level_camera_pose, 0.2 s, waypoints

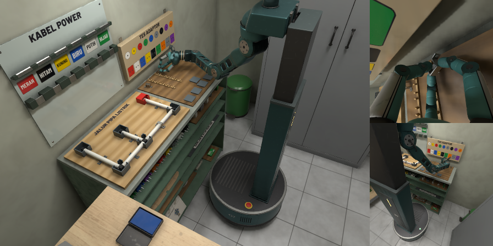R -216 922 1532, -84 55 -1, 55 84 0, 19, tips 0 -7 151, 20 12 152, -20 12 152. Base. Camera 1823, -4 68 73, 100 6 0
R446731633416555499555584500019t500500500i500500500m500500500 B500500500

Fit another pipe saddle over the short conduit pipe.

R447729632416555499555584500004i494497498m505497498
